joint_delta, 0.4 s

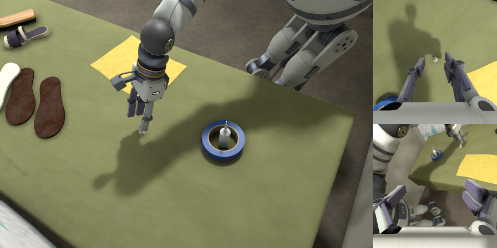R joints 137 68 96 126 136 56 3, 332 -81 299, 8 82 -57, 84 -36 -41, 120. L joints 137 -13 -43 67 -120 44 -25, 627 323 73, 37 11 -92, 27 -96 0, 45. Torso joints 363. Camera 563 736 618, -7 -55 -83, -97 23 -7

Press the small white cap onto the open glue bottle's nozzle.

R499500500499501500499500 L488505501488504492501500
